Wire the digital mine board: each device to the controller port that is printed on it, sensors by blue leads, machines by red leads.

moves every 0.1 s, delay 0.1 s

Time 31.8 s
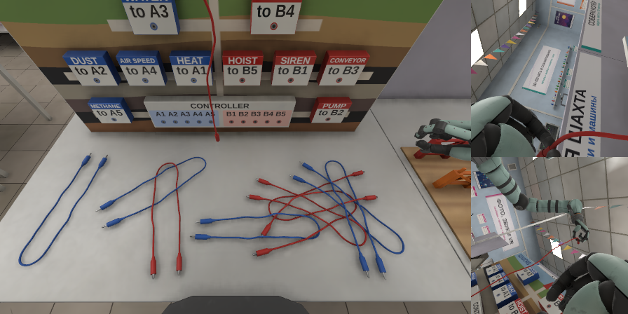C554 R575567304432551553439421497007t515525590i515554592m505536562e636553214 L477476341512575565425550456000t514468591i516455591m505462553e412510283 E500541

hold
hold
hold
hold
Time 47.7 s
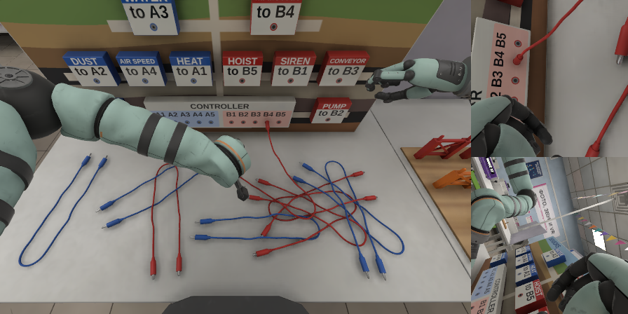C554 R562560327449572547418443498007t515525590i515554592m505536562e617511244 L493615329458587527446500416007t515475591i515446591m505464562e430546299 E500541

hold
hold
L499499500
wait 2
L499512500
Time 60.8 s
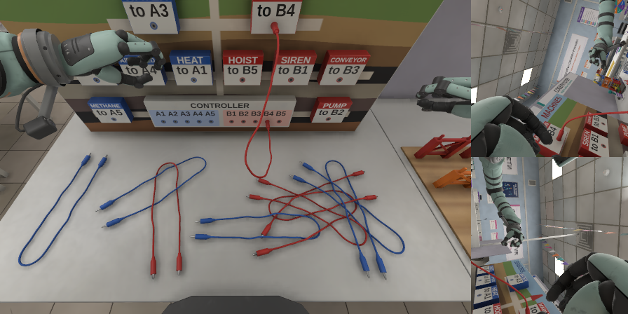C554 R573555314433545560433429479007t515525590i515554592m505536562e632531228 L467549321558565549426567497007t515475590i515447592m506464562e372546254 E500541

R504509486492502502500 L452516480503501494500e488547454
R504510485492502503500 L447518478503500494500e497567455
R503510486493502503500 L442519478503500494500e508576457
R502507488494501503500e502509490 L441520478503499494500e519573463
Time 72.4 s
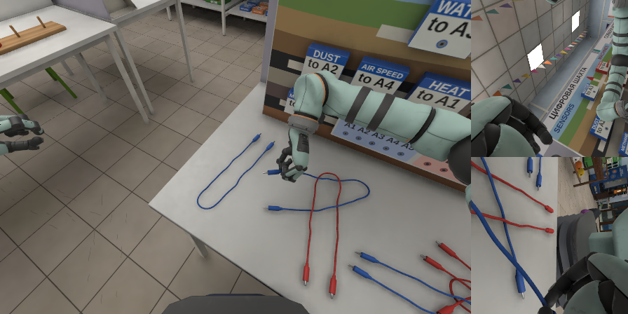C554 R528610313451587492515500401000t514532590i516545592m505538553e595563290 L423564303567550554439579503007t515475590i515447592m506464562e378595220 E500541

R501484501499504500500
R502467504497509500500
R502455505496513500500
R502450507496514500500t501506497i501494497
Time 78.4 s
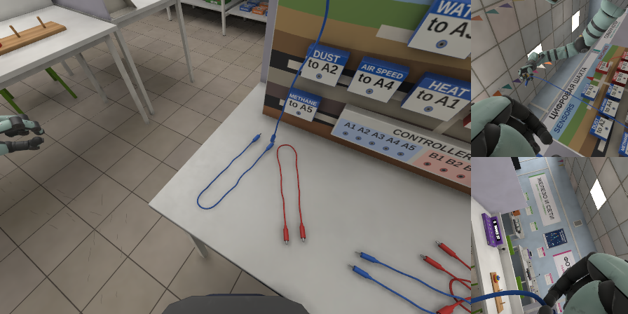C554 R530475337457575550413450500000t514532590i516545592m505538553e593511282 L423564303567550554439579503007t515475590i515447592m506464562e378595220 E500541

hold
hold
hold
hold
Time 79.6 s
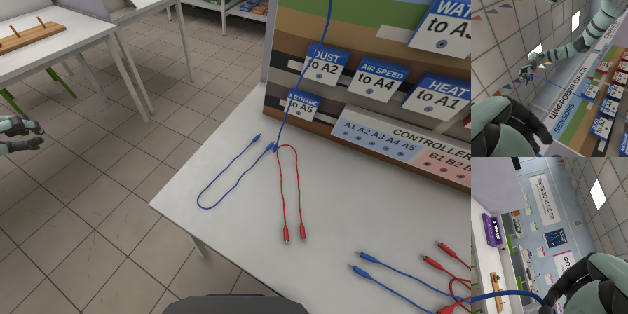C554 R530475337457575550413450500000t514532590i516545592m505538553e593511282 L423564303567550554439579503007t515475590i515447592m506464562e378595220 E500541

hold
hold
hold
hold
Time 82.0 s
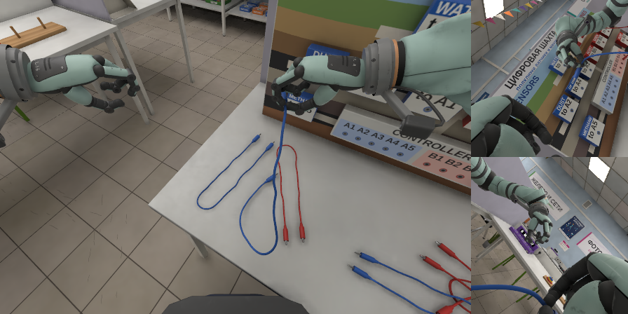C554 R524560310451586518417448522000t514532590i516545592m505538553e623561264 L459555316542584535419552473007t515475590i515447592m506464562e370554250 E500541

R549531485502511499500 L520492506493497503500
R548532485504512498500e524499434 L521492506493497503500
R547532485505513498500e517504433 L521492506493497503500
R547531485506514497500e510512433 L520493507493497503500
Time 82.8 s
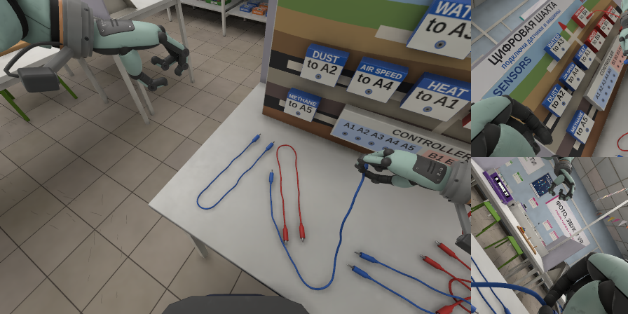C554 R566589299468582548429446545000t514532590i516545592m505538553e632573206 L477550322532593517418536455007t515475590i515447592m506464562e384545274 E500541

R546532505506513494500 L517493506493496501500
R542531520505510495500 L515495506494497501500
R536528534505507496500 L512495505495498501500
R531525540504505497500 L510496504495497500500
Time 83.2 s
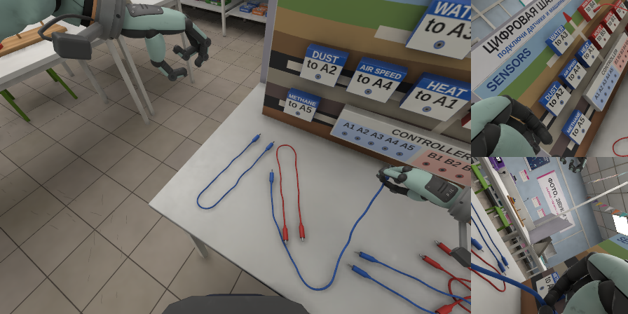C554 R584603308481579558433446551000t514532590i516545592m505538553e628583202 L484548325530595508420530448007t515475590i515447592m506464562e391542281 E500541

R527522540502503497500 L509496503496498500500
R520516532 L508496501497498500500
R514510523501501499500 L506496500498498500500
R508503512 L502497499
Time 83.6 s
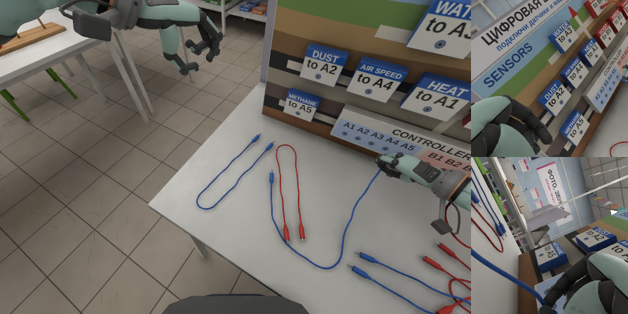C554 R593611321484578560433447551000t514532590i516545592m505538553e627588211 L488547326529596504421527444007t515475590i515447592m506464562e394540283 E500541

R502499503 L500498499500500500500
Rt501508496i501492496
Rt501505497i501495497
hold
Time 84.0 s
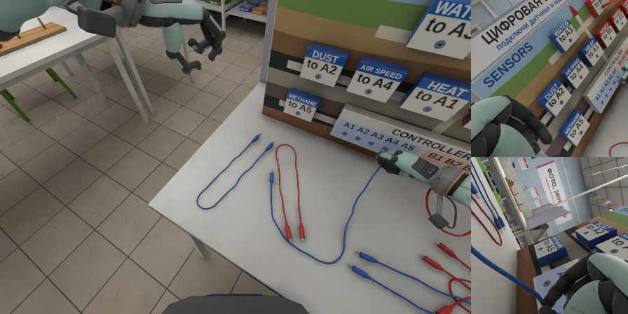C554 R594612323485578561433447551000t514532591i516545592m505538553e626590214 L488547326529596504421526444007t515475590i515447592m506464562e395539284 E500541

Rt501506497
hold
hold
R499497499
hold
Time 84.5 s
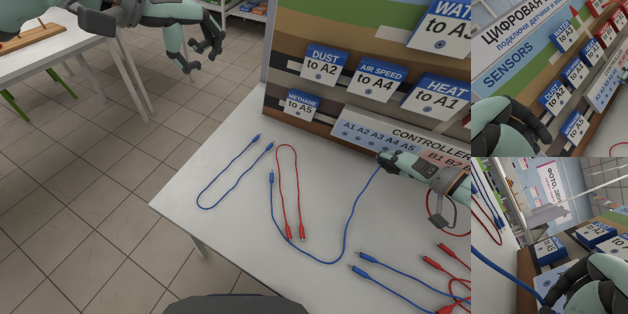C554 R594612323485578561433447552000t514532590i516545592m505538553e626590214 L488547326529596504421526444007t515475590i515447592m506464562e395539284 E500541

hold
hold
R498501503
R497504506
R498502504
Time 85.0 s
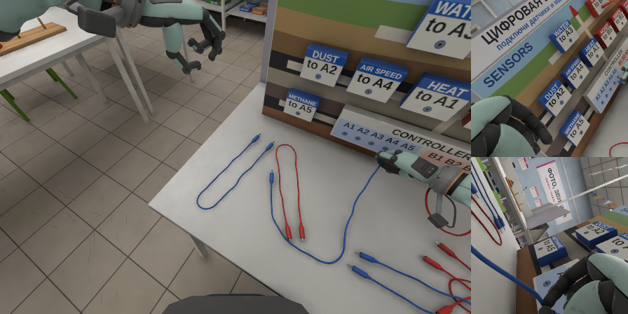C554 R594612324485578561433447552000t514532590i516545592m505538553e626590215 L488547326529596504421526444007t515475590i515447592m506464562e395539284 E500541

hold
hold
hold
hold
R501498500
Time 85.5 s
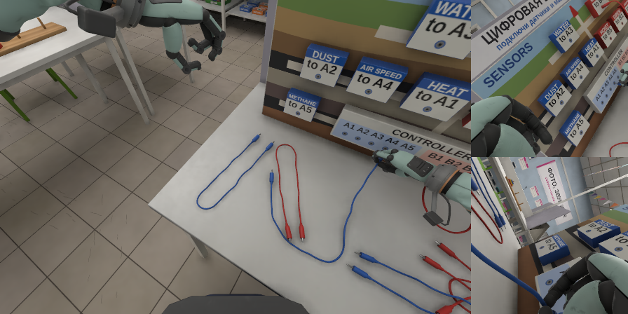C554 R594613325485578561433447551000t514532590i516545592m505538553e626591216 L488547326529596504421526444007t515475590i515447592m506464562e395539284 E500541

R502498501
R502497502
R503497502
R505496501
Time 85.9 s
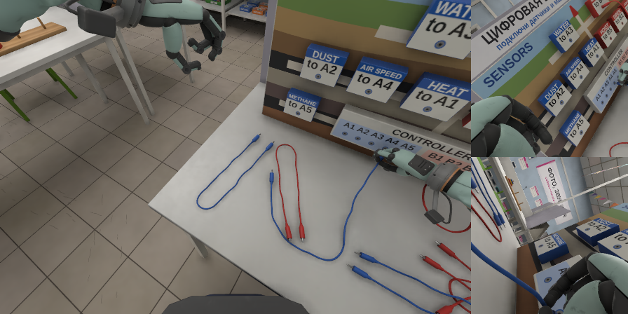C554 R595613326485578561433447552000t514532590i516545592m505538553e626591216 L488547326529596504421526444007t515475590i515447592m506464562e395539284 E500541

R506494501
R506495504t501507497i501494497
R505497507t501508496i501493496
R505499508t502509496i502492496
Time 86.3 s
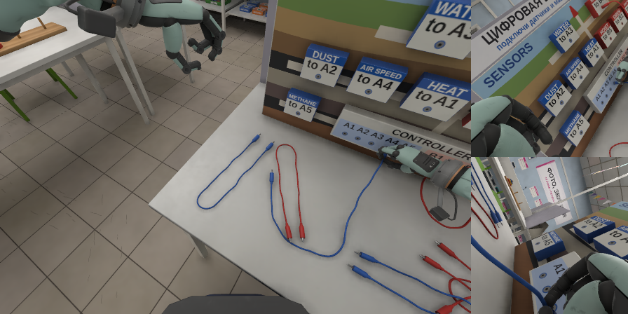C554 R597612327484578561433447551000t514532590i516545592m505538553e626590218 L488547326529596504421526444007t515475590i515447592m506464562e395539284 E500541

R506499508t501510495i502491494
Rt501511495i501490494
Rt500512494i499489493
Ri501489493
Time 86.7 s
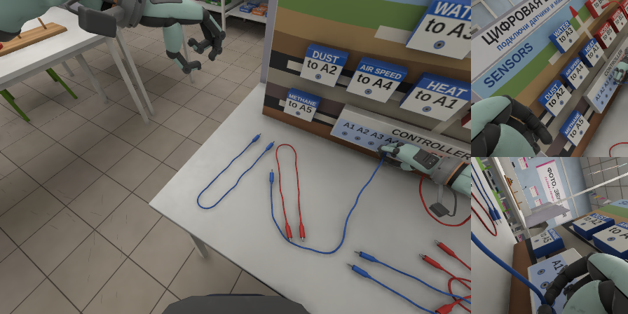C554 R598612329485578561433447551000t516532590i517545592m505538553e626591220 L488547327529596504421526444007t515475590i515447592m506464562e396540284 E500541

R503499504
hold
R504498505
R505498506
R505498506
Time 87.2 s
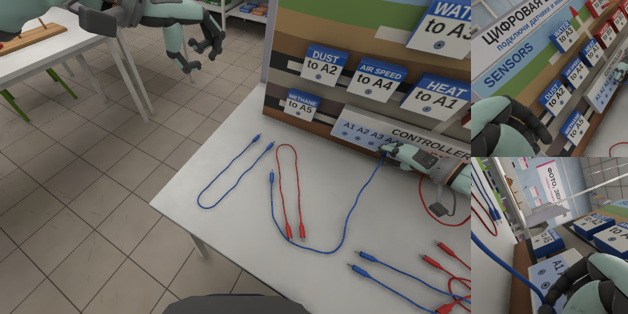C554 R598612330484578560433447551000t516532590i516545591m505538553e627591221 L488547327529596504421526444007t515475590i515447592m506464562e396540285 E500541

hold
R502498501
R500498497
R499498497
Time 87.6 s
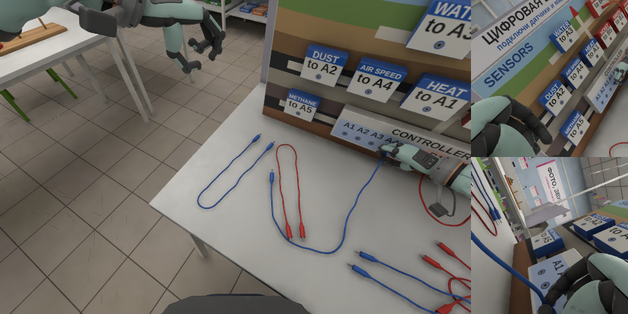C554 R598612329485578561433447551000t516532590i516545592m505538553e626591220 L488547327529596504421526444007t515475590i515447592m506464562e396540284 E500541

hold
hold
hold
hold
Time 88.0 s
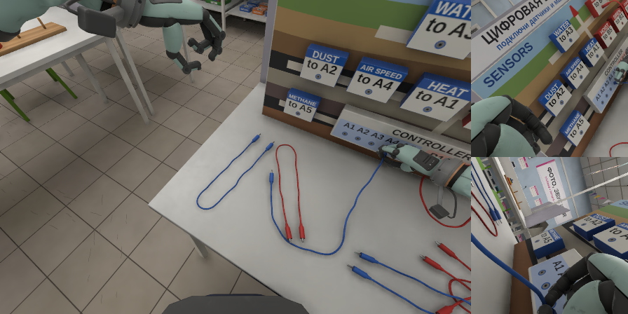C554 R598612328485578561433447551000t515532590i516545592m505538553e626590219 L488547326529596504421526444007t515475590i515447592m506464562e395539284 E500541

Rt500508496i501493495m500500502
Rt500500499i500502498m500500504
Rt499494500i499507499m500498507
Rt499493501i499508500m500499507
Rt500494501
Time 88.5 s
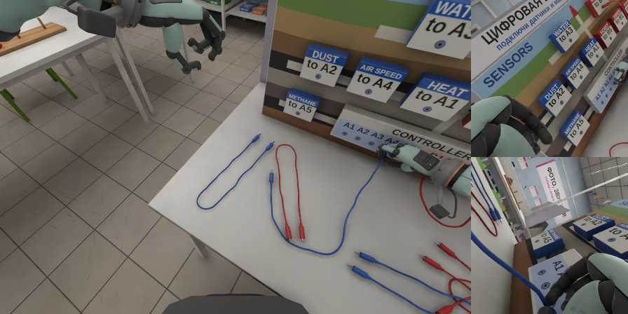C554 R598612328485578561433447551001t515529590i515550591m505536558e626590219 L488547326529596504421526444007t515475590i515447592m506464562e395539284 E500541

Rt500497500
Rt500499500m500500502
R499497497m500500501 L501501498500501501500
R499491490i500499500 L510511496503505505500
R498483483500499500500 L521523494507509509500
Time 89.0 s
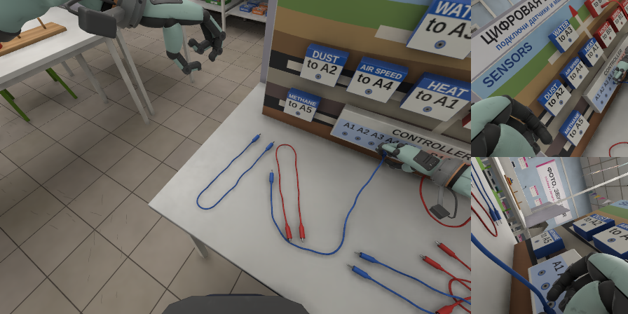C554 R598612328485578561433447552008t514525590i515554592m505536562e626590218 L489548326528596504421526445007t515475590i515447592m506464562e396539284 E500541

R496474476502497501500 L530534491510513512500
R494467472503495502500 L535541489513517513500
R491464473505492503500e498499483 L536544489514518512500
R487462476506489504500e496505490 L535546489515517511500
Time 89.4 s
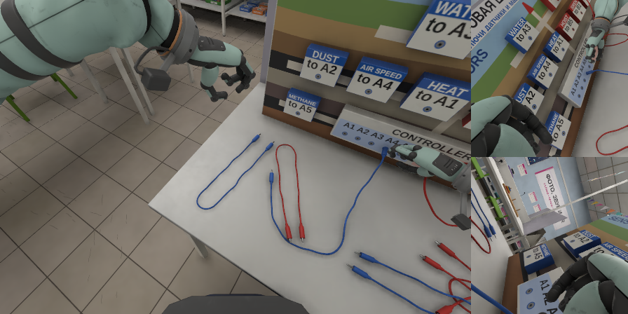C554 R596602318482577562431445548007t514525591i515553592m505536562e628585210 L501562324513598514408517465007t515475590i515447592m506464562e405544291 E500541

R484461480507486505500 L533547490516517510500
R482461484508484507500 L531547490515517508500
R480460487508483509500 L527549491514516506500
R480460488508482510500 L523551492513514505500
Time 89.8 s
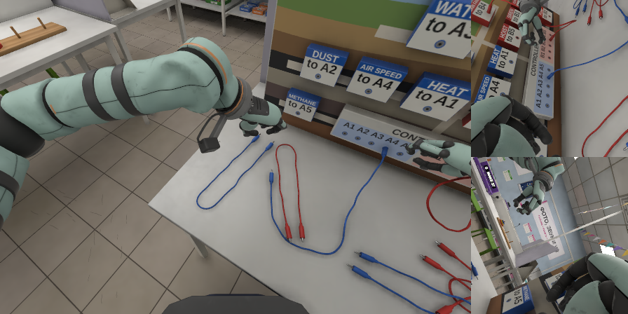C554 R589585310464568564428436528007t514525591i515553592m505536562e627587207 L516584320504594534400507493007t515475590i515447592m506464562e419556297 E500541

R481464490507483509500 L518552493511511503500
R482468493505485509500 L512550494508508502500
R485474495504487508500 L506541496504504501500
R489481496503491506500 L502529498502502500500
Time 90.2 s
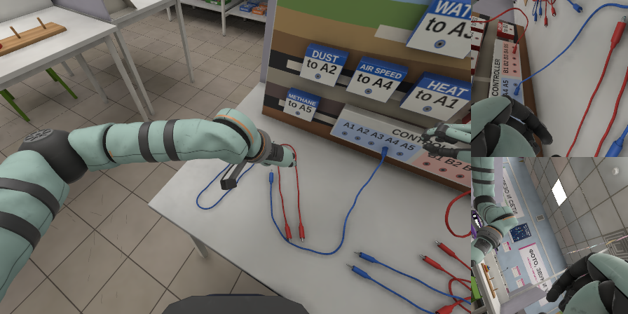C554 R580569305440555558434425504007t514525591i515553592m505536562e626589215 L525607318506587548401500512007t515475590i515447592m506464562e426572295 E500541

R494489497501495503500 L500514499
L499503499
hold
hold
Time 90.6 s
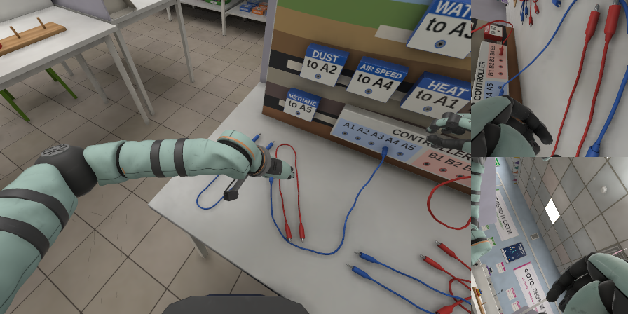C554 R578564304432551553438421496007t514525591i515553592m505536562e626590219 L526616318507587550401500514007t515475590i515447592m506464562e427578294 E500541

hold
hold
R498499499
L498498499
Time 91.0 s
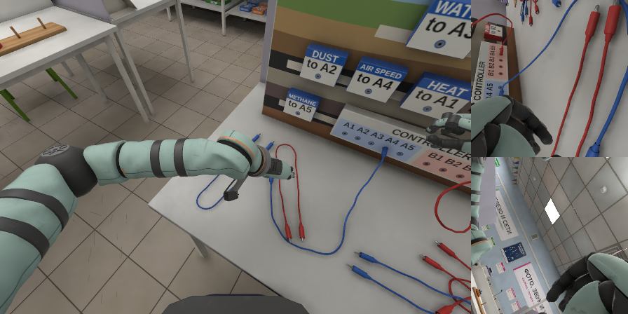C554 R578564304432551553438421496007t514525591i515553592m505536562e626590219 L526616318507587550401500514007t515475590i515447592m506464562e427578294 E500541

hold
L499498499
hold
hold
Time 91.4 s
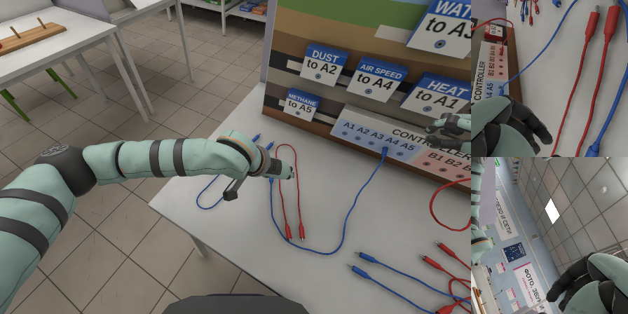C554 R577564304432551553438421496007t514525591i515553592m505536562e626590219 L525615318507587550401500514007t515475590i515447592m506464562e427577294 E500541

hold
L500512499
L500525500
L500525500
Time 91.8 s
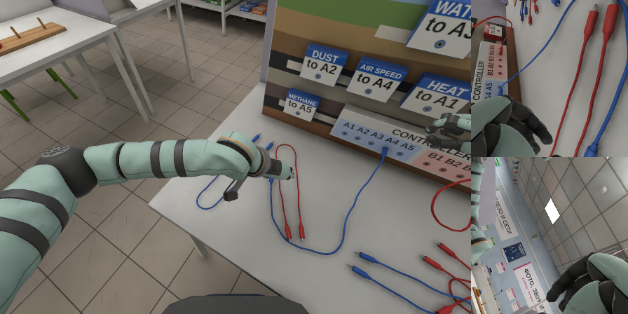C554 R577564304432551553438421496007t514525591i515553592m505536562e626590219 L526620318507587549401500514007t515475590i515447592m506464562e427581292 E500541

L499520499
L499516499
L499511499t500498500i500503500
L499505499t500495500i500505500
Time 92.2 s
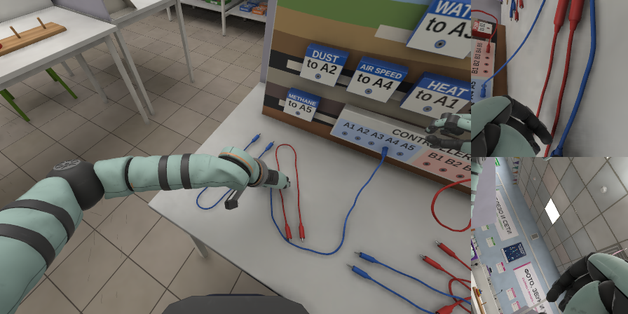C554 R577564304432551553438421496007t514525591i515553592m505536562e626590219 L526629318507587549401500514007t515475590i515447592m506464562e428586290 E500541

hold
Li501505500
R498498500 Li501505500
Lt500498500
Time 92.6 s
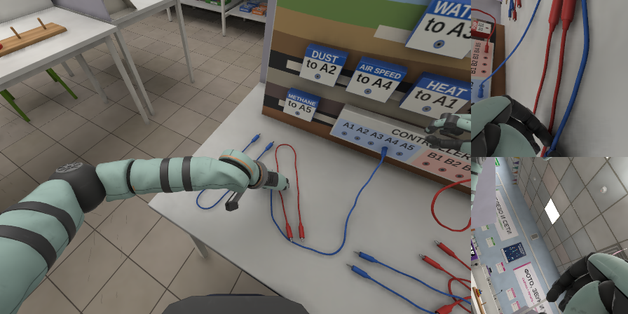C554 R577564305432551553438421496007t514525591i515553592m505536562e626590219 L526629318507587550401500513001t515470590i515450591m506464562e428586290 E500541

Lt500498500i500504500
Lt500497501i500504501
Lt500501500i500500501
L498502500t501496498i501504498
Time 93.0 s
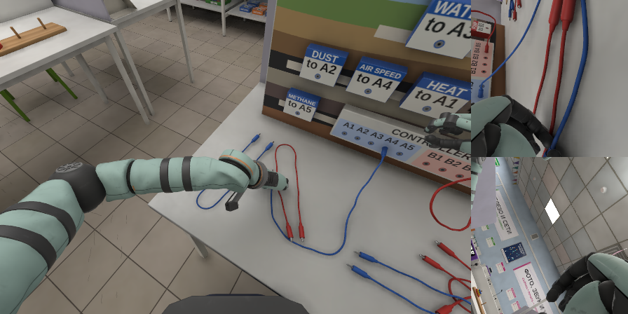C554 R577564305432551553438421496007t514525591i515553592m505536562e626590219 L526629318507587549401500514000t514469590i515453591m506464562e428586290 E500541

Lt502491495i502509495m500500497
Lt501489494i502511494
L498499499
L498489496t501491495m500500497
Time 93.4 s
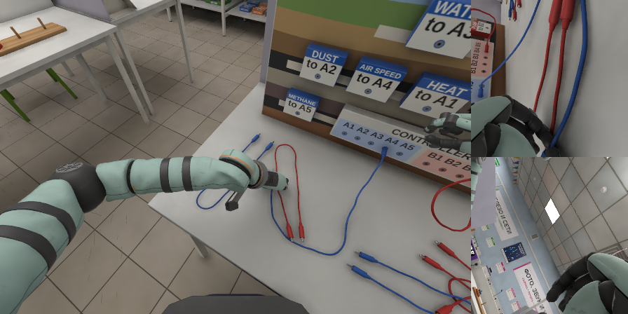C554 R577564305432551553438421496007t514525591i515553592m505536562e626590219 L526629318507587549401500513000t515467589i517454591m506464559e428586290 E500541

L499476492
L501462483t501493496i500508496m500500497
L502454474t501496498i500505498m500500497
L503453468i500505498
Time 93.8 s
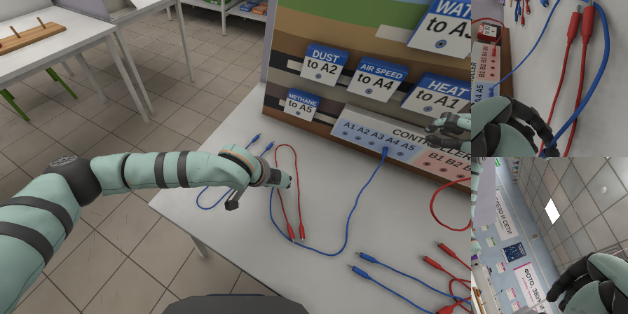C554 R577564304432551553438421496007t514525591i515553592m505536562e626590219 L526620314507587549401500514000t515467589i517454591m506463557e428581292 E500541

L503455464t501495498i500506497m500500498
L503457462t501493497i500507496m500499498
L504458460t501492496i501509495
L504459458t502491495
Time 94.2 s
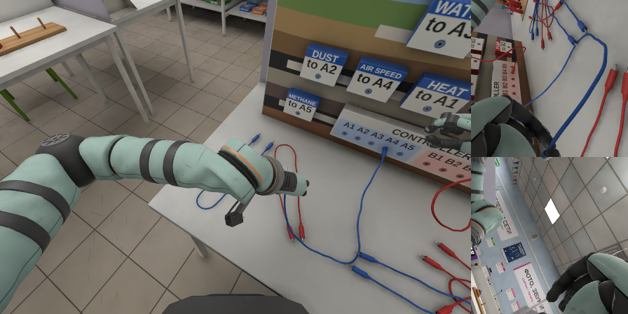C554 R577564305432551553438421496007t514525591i515553592m505536562e626590219 L528600299507586550401500513000t514467590i516454591m506463554e431571296 E500541

L503460458t502489495i502510494
L503465462
L503472468
L501484482t502490494i502511493
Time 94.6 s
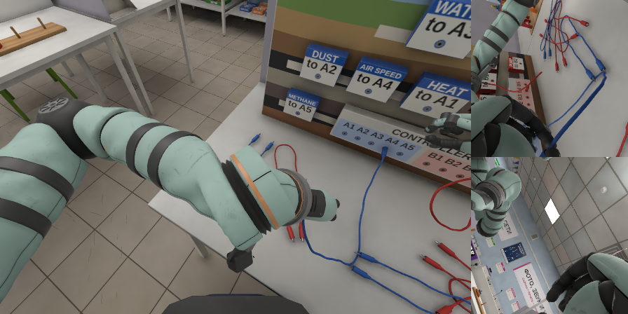C554 R577564305432551553438421496007t514525591i515553592m505536562e626590219 L530584282507586550401500513000t514467590i516454591m506462553e441556300 E500541

L499494494
Lt502491495i502509494
Lt501495498i501506497
Lt501496498i501505498
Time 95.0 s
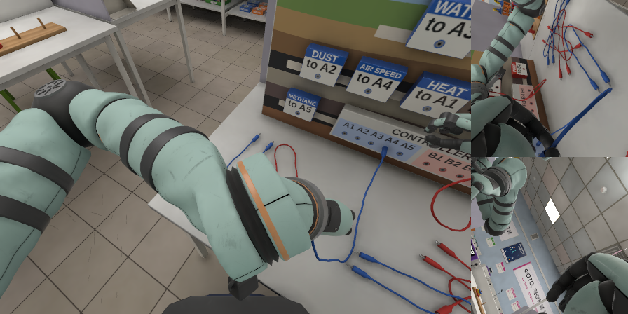C554 R577564305432551553438421496007t514525591i515553592m505536562e626590219 L530580277507587549401500514000t514467590i516454591m506462553e444551300 E500541

hold
hold
B500501498
B500503489
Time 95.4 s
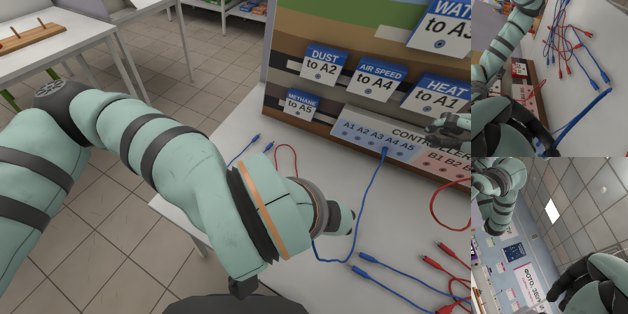C554 R577564305432551553438421496007t514525591i515553592m505536562e626590219 L530580277507587549401500514000t514468590i516454592m506462553e444551301 E500541

B500506476
B500510462
B501514450
B501517440
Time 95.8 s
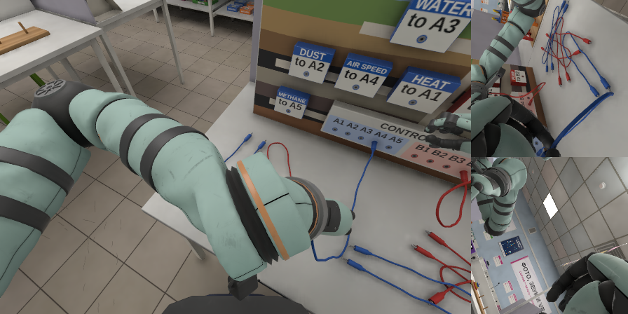C554 R577564304432551553438421496007t514525591i515553592m505536562e625590216 L530580277507587549401500514000t514468590i516454592m506462553e445551302 E500541

B501518434
B501519429
B501519428
B501519431
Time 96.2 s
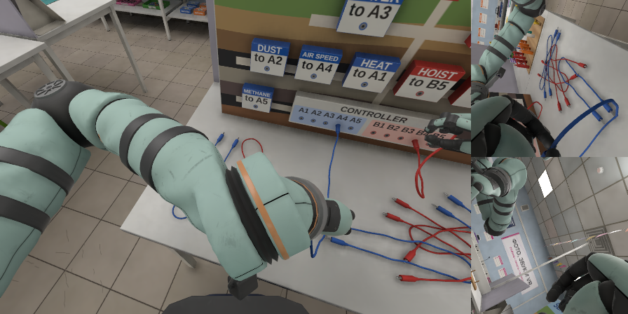C554 R577564305432551553438421496007t514525591i515553592m505536562e626590219 L530580277507587549401500514000t514468590i516454592m506462553e444551301 E500541

B501517436
B501515444
B500513455
B500509468
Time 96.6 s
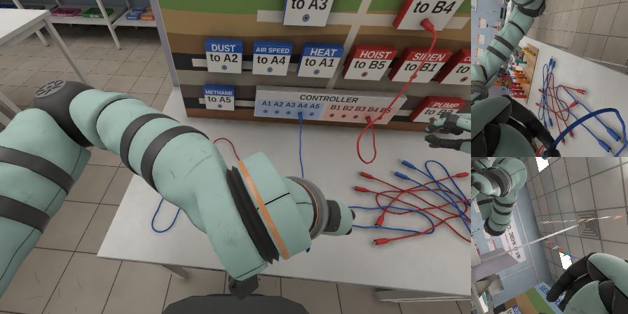C554 R577564305432551553438421496007t514525591i515553592m505536562e626590219 L530580278507587549401500514000t514468590i516454592m506462553e444551301 E500541

B500505481
hold
L500499499
hold
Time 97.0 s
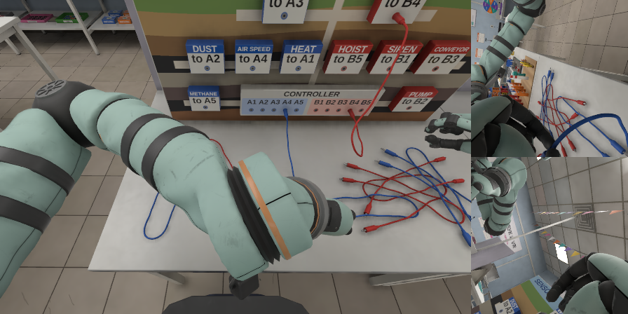C554 R577564305432551553438421496007t514525591i515553592m505536562e626590219 L530580277507587549401500514000t514468590i516454592m506462553e444551301 E500541

hold
hold
hold
hold
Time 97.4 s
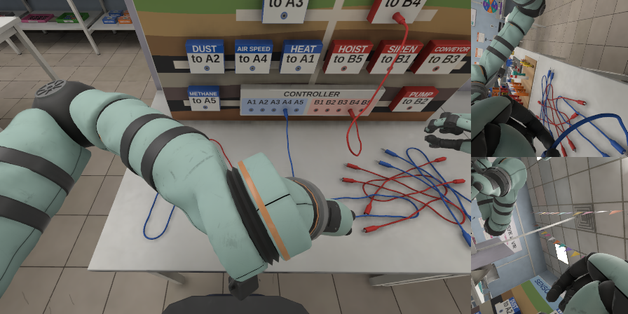C554 R577564305432551553438421496007t514525591i515553592m505536562e626590219 L530580277507587549401500514000t514468590i516454592m506462553e444551300 E500541

R494494504499501498500 L498480503500500499500
R489489510498502496500 L496463510499499497500
R483485515497502494500 L491463525496497493500
R479482519496503493500 L485472541494495489500e463516498
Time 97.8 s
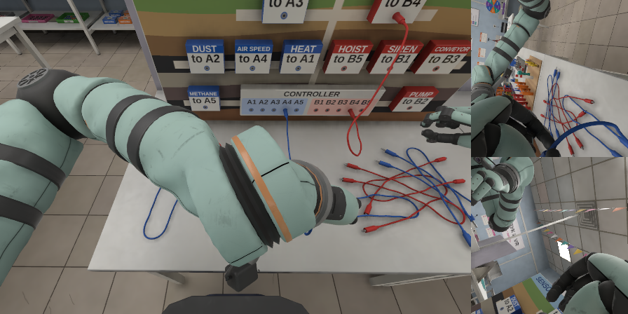C554 R574562308435555553435424499007t514525591i515553592m505536562e629584224 L529570281509587548401503512000t514468590i516454592m506462553e438546301 E500541

R477480522496504493500 L481486552494494487500t501494497i501506496e459536495
R477480522495504493500 L481500556494494486500t501493496i501508495
R477480521495504493500 L482509556495494485500t502491496
R477480520495504493500 L483512555496494486500t502490495i502509494
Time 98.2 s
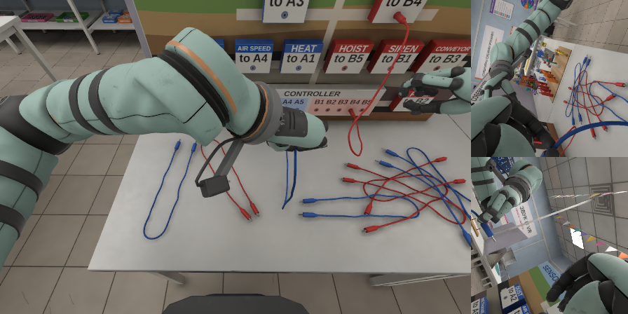C554 R565554318445565552427432508007t514525591i515553592m505536562e633567236 L522566304523589540403524502000t514467590i516454592m506462553e421563296 E500541

R478479520494504493500 L484513554497495487500i502510494
R479479521494505493500 L485514555497495487500t502489494i502511493
R479480520494505494500e491469531 L486513556497496488500e498527490
R480481519494505495500e488479533 L488511556498497490500e506520494
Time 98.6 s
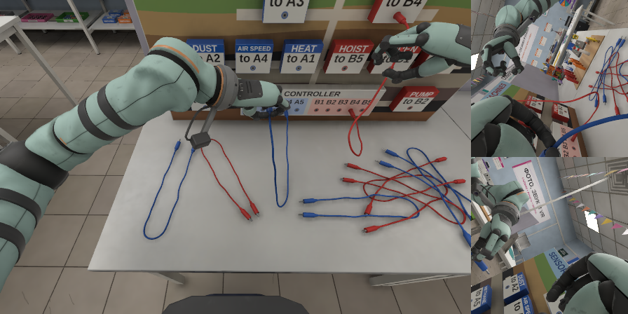C554 R557547326454574549422440518007t514525591i515553592m505536562e632553245 L517572326536586537409541494000t515467590i517454592m506462553e416574292 E500541

R482484517494504495500 L491509554499497492500
R485486514495504496500 L493506551500498494500
R488488510497503497500 L497502541
R490491507498502498500 L500500528501499499500
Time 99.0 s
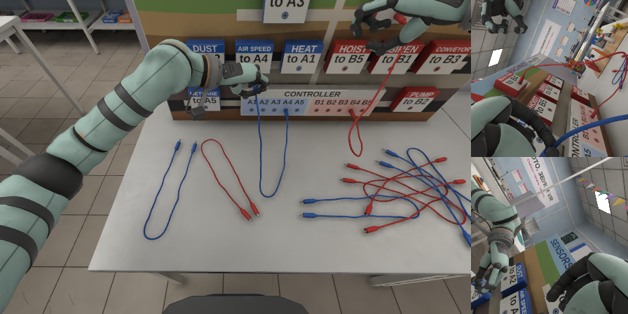C554 R549540335464582544419449529007t514525591i515553592m505536562e626544259 L512577353546581536415552490000t515467590i517454592m506462553e423578292 E500541

R494494503 L501498513501499499500
hold
R499498498500500500500 L500497498t501491495i500509494
Lt501495498i500506497
